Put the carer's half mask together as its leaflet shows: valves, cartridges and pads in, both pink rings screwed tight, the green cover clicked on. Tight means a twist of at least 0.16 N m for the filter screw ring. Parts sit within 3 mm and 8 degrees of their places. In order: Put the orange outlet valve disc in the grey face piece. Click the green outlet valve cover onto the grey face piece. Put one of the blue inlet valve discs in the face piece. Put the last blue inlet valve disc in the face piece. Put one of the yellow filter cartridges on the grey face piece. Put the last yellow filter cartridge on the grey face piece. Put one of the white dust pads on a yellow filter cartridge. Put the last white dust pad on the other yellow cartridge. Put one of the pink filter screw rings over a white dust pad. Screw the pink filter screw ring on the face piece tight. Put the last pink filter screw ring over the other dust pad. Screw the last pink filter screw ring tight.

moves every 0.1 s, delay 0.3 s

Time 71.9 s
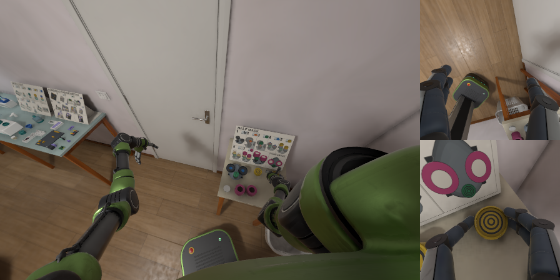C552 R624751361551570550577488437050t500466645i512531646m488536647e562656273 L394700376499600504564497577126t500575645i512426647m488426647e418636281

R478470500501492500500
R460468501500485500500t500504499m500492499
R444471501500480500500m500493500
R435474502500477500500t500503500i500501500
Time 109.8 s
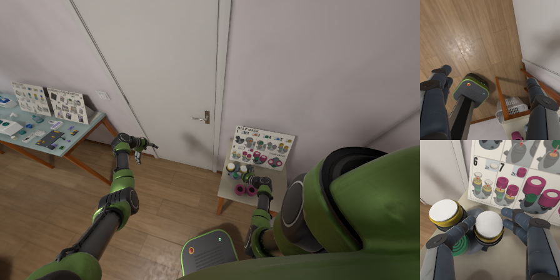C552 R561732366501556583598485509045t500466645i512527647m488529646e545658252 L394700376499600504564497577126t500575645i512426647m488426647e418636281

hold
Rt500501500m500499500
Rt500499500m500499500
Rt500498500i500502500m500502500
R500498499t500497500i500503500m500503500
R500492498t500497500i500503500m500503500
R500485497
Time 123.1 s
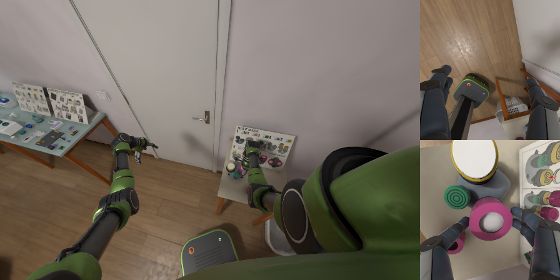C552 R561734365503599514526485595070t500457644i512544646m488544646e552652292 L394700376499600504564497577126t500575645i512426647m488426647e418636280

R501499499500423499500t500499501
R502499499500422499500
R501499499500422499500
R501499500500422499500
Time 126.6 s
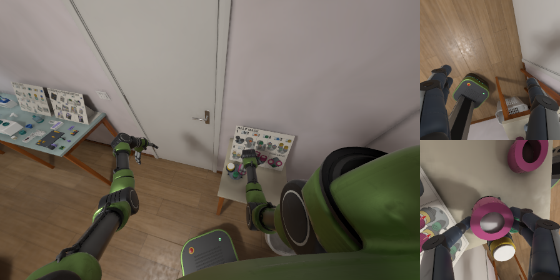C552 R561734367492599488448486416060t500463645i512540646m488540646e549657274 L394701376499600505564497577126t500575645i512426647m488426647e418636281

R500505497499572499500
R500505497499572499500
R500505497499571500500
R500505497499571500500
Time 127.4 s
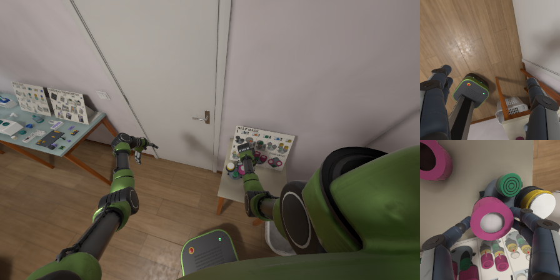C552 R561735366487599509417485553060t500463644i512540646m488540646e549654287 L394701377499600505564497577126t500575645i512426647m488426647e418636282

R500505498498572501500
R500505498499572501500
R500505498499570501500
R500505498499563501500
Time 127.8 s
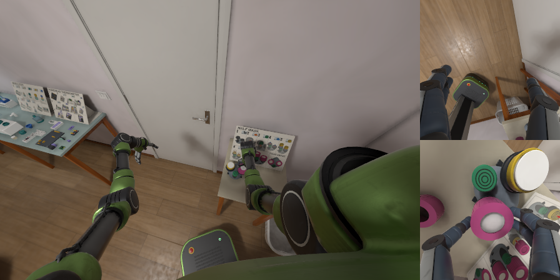C552 R561735366495599515467485593060t500463644i512540646m488540646e550652291 L394700377499600505564497577126t500575645i512426647m488426647e418636281

R500504498499553501500
R501502497499536501500
R502501497
R502500497
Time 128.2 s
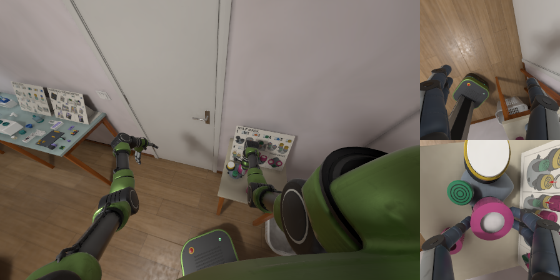C552 R560735366506599514543485589060t500463644i512540646m488540646e553652292 L394701376499600505564497577126t500575645i512426647m488426647e418636281

hold
hold
hold
R501501498t500527493i500476495m500476495
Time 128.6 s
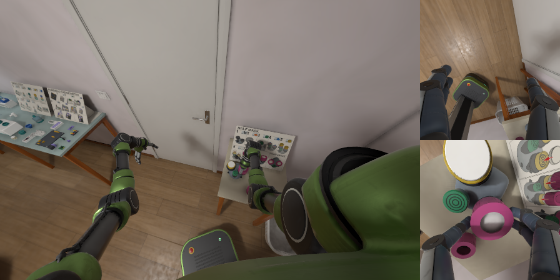C552 R560734365508599512557486581060t500463644i512540646m488540646e553652291 L394700376499600504564497577126t500575645i512426647m488426647e418636280

Rt500509499i500492500m500492500
Rt500499500i500501500m500501500
R500500499499497500500t500498500i500502500m500502500
R501499499500484500500t500497500i500503500m500503500
R501498500500467500500t500497500i500503500m500503500
R502498500500449500500
R502498500500436500500i500499500m500501500
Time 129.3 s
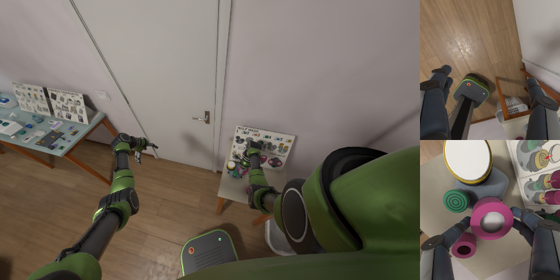C552 R561735365508599512557486581065t500460644i512543647m488542646e553652291 L394700376499600504564497577126t500575645i512426647m488426647e418636280

R502498499500428500500i500499500m500499500
R502498499500424500500m500499500
R502498498500423499500
R501499499499423499500
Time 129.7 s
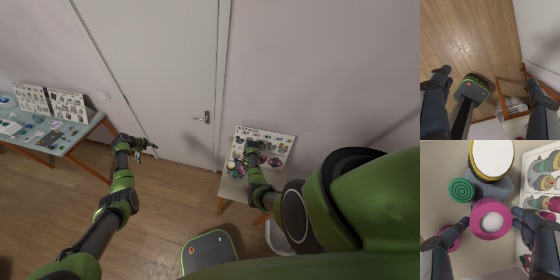C552 R561734366502599515517485597070t500457644i512545647m488545646e552651292 L394700376499600504564497577126t500575645i512426647m488426647e418636280

R501499499499423499500
R501499500500423499500t500498500
R501499500500422499500
R501499500501422499500
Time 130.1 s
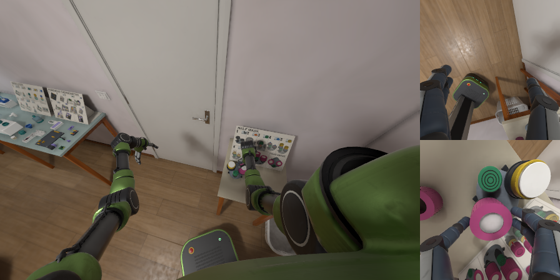C552 R561734366489599511433485573070t500457644i512544647m488544646e549653289 L394700376499600504564497577126t500575645i512426647m488426647e418636280

R500499500501422499500
R500499500501423499500t500500501
R500499500501423499500
R500499500501424499500
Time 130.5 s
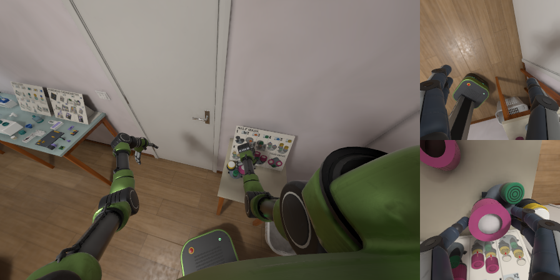C552 R561734366484599500401484499072t500455644i512544647m488544646e549655281 L394700376499600504564497577126t500575645i512426647m488426647e418636280

R500500500502430499500
R500499501502439500500t500501500
R500499501502458500500
Rt500501500
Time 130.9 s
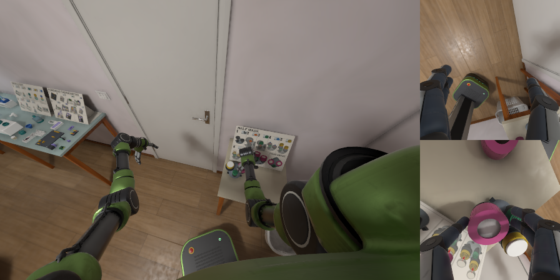C552 R561734366488599489427484434072t500455645i512544647m488544646e549656276 L394700376499600504564497577126t500575645i512426647m488426647e418636281

R501499500
hold
hold
Rt500501499
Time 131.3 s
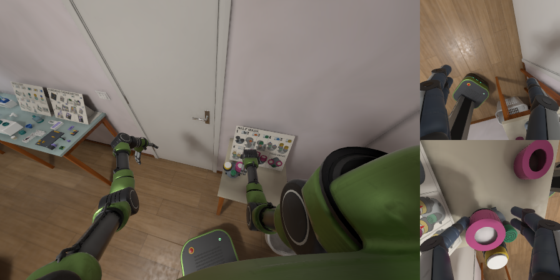C552 R561734367495599486471486405072t500455645i512544647m488544646e549657273 L394700376499600504564497577126t500575645i512426647m488426647e418636281

R500498499
R500492498
R500484498
R500477498
R500474498
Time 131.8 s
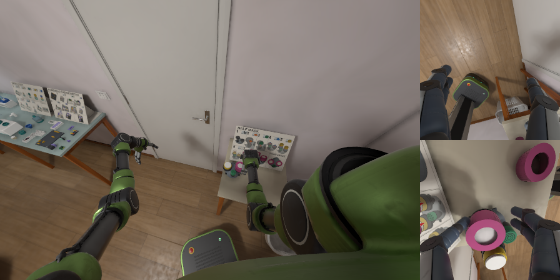C552 R561734367496599487473486405071t500456645i512544647m488544646e549657273 L394700376499600504564497577126t500575645i512426647m488426647e418636280

R500476499
R500481499t500500501
Rt500499501
hold
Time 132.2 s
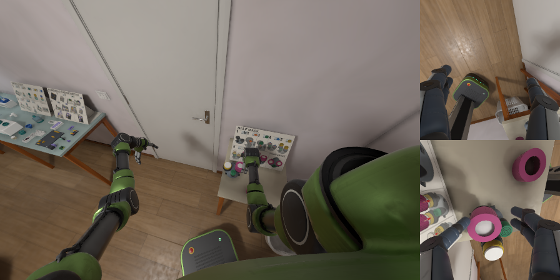C552 R561727367496599487473486405071t500456644i512544647m488544646e549657272 L394700376499600504564497577126t500575645i512426647m488426647e418636281

hold
hold
hold
hold
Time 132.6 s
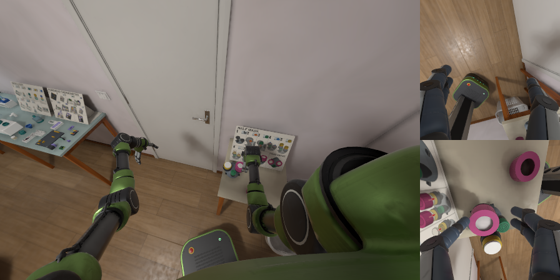C552 R561724367496599487473486405072t500455645i512544647m488544646e549657271 L394701376499600504564497577126t500575645i512426647m488426647e418636281

hold
R495496503
R490494508
R485494513500500499500
R483497514
R487501511
R492504506
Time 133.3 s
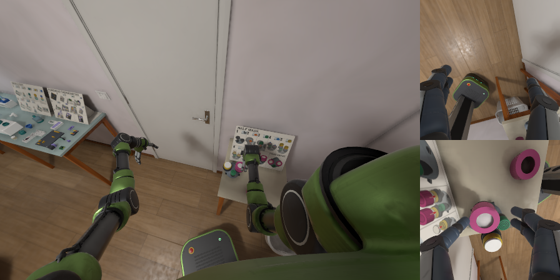C552 R559723368496599487473486405072t500455645i512544647m488544646e549657272 L394700376499600504564497577126t500575645i512426647m488426647e418636281

R497505502
R499503500
hold
hold
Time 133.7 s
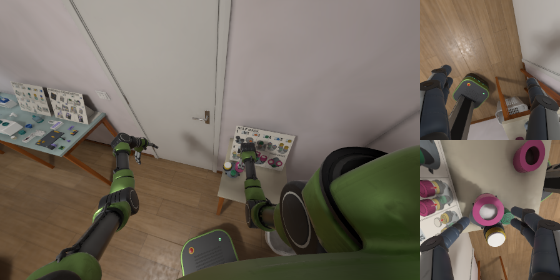C552 R556724371497599486473486405072t500455645i512544647m488544646e548656276 L394701376499600504564497577126t500575645i512426647m488426647e418636280

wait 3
R500508499
R500516498
R500522498
R500522499
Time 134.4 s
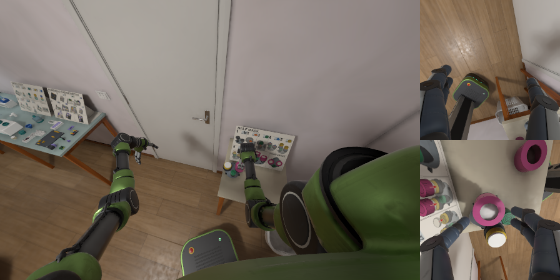C552 R555724372497599487473486405072t500455645i512544647m488544646e548656276 L394701376499600504564497577126t500575645i512426647m488426647e418636280

R500519499
R500515499
R500510499
hold
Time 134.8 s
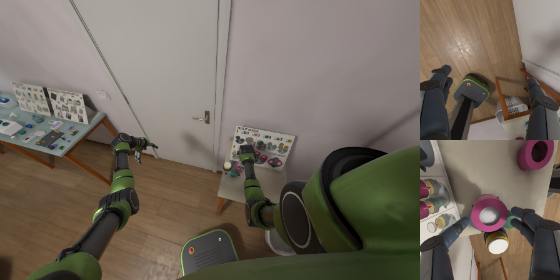C552 R555730372497599486473486405072t500455645i512544647m488544646e548656277 L394700376499600504564497577126t500575645i512426647m488426647e418636281

hold
hold
hold
Rt500505500i500495500m500495500
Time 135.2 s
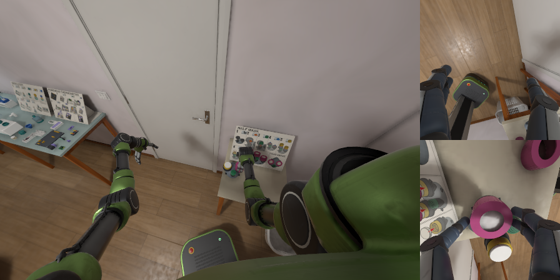C552 R555734372496599487473486405072t500455645i512544647m488544646e548656278 L394700376499600504564497577126t500575645i512426647m488426647e418636280

hold
Rt500505500i500495500m500495500
Rt500501500i500501500m500495500
Rt500513498i500490499m500490499
Rt500527494i500479497m500480497
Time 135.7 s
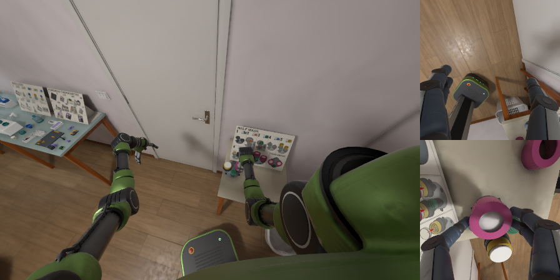C552 R555734372496599487473486405065t500459645i512541647m488540647e548656278 L394700376499600504564497577126t500575645i512426647m488426647e418636281

Rt500537488i500471494m500472494
hold
R500501499t500536488i500469493m500470493
R499504498
R499505498500507500500
R500505498500520500500
R500505497500538501500
R500505497500555500500
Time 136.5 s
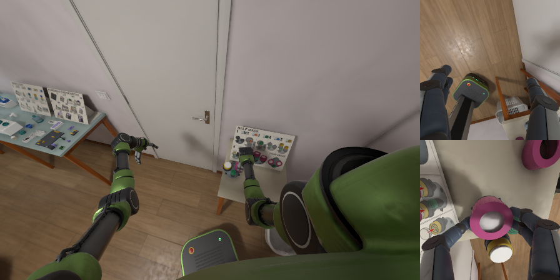C552 R555734372497599487473486405060t500462644i512540646m488539646e548656278 L394700376499600505564497577126t500575645i512426647m488426647e418636281

R501505496500568500500
R501505496500574499500
R501505496500577499500t500534489
R501505496500578499500
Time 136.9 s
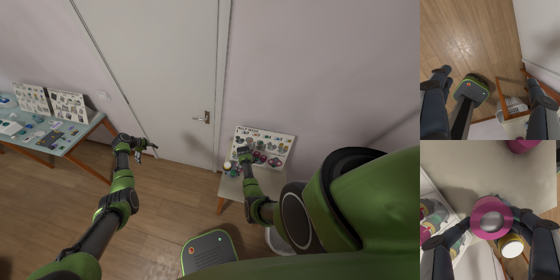C552 R555735372491599489438485423060t500462644i512540646m488539646e548656280 L394701376499600505564497577126t500575645i512426647m488426647e418636281

R501505496499578499500
R500505496499578499500
R499505497499578499500
R499505497499578499500
